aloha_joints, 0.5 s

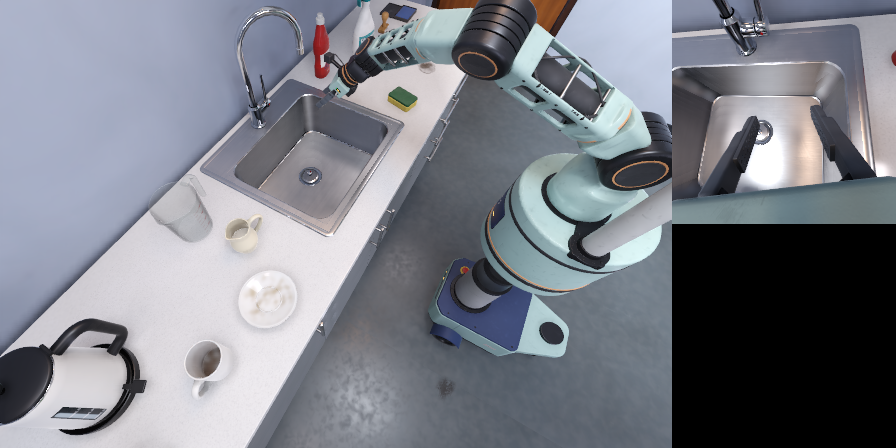R joints -18 59 -38 82 97 33 94, 816 -20 1018, 65 13 -75, 20 -98 0, 60. Torso joints 245. Camera 346 700 1710, 24 -42 -87, -87 -50 0
[-0.320, 1.029, -0.658, 1.439, 1.691, 0.575, 1.645, 0.75, 0.245]

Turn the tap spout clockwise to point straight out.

[-0.230, 1.021, -0.761, 1.183, 1.484, 0.715, 1.928, 0.75, 0.245]
